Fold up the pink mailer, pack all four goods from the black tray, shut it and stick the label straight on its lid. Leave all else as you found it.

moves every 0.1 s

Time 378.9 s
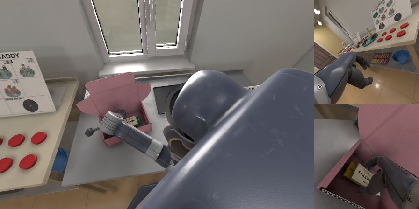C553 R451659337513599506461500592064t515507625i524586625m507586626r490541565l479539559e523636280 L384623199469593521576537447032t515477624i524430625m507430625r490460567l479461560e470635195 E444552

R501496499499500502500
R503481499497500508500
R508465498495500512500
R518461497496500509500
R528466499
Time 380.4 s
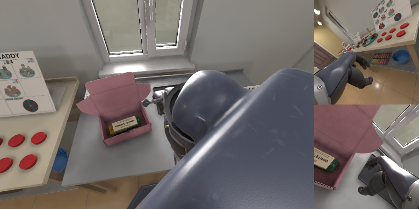C553 R504641354494600501470497595064t515507625i524586625m507586626r490541566l479539559e527634267 L384623199469593521576537447032t515477624i524430625m507430625r490460567l479461560e469635195 E444552

R532503523504505513500
R529504524505505516500
R527504524505506516500
R523505525505506516500
R510508528505503515500
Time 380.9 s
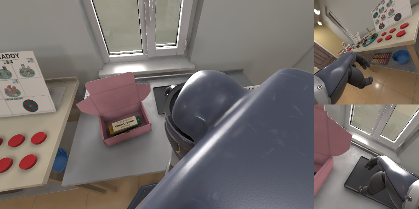C553 R517644369466593511483482597064t515507625i524586625m507586626r490541566l479539559e520635272 L384623199469593521576537447032t515477624i524430625m507430625r490460567l479461560e469635195 E444552

R495510530505500513500
R480512530505499511500
R470514530504498510500
R466514529504496509500
R465513529504496508500
